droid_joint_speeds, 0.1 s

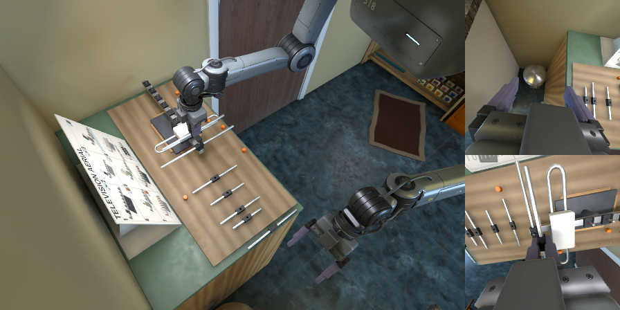R joints 8 -1 -2 90 -6 -99 -4, 481 -212 180, 0 0 -100, 22 -98 0, 15. L joints -33 16 -6 124 11 -51 16, 372 297 207, 63 11 -76, 17 -98 0, 94. Torso joints 653. Base. Camera 642 371 967, -25 -48 -84, -91 42 4

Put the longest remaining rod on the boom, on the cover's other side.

[0.18, 0.07, 0.52, -0.15, -0.12, -0.03, -0.40, 1.00, 0.00, 0.00, 0.00, 0.00, 0.00, 0.00, 0.00, 0.00, 0.000, 0.000, 0.000, 0.00]
